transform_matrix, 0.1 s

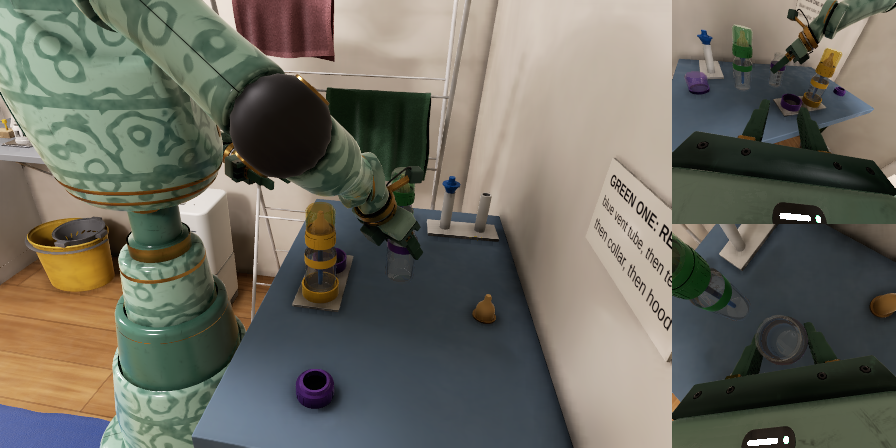R 464 -204 74, 54 25 -80, 42 -91 0, 55. L 260 44 123, 56 -81 -16, -82 -57 0, 40. Base. Camera 158 -845 502, 23 85 -48, 97 -25 2
right matrix: 0.725 0.421 0.545 0.464 0.335 -0.907 0.255 -0.204 0.601 -0.002 -0.799 0.074; gripper: 0.055
left matrix: 0.090 -0.823 0.561 0.260 -0.132 -0.568 -0.812 0.044 0.987 -0.001 -0.160 0.123; gripper: 0.040
base: 0.000 0.000 0.000

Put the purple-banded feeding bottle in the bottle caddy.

right matrix: 0.734 0.397 0.551 0.463 0.316 -0.918 0.240 -0.204 0.601 -0.002 -0.799 0.095; gripper: 0.047
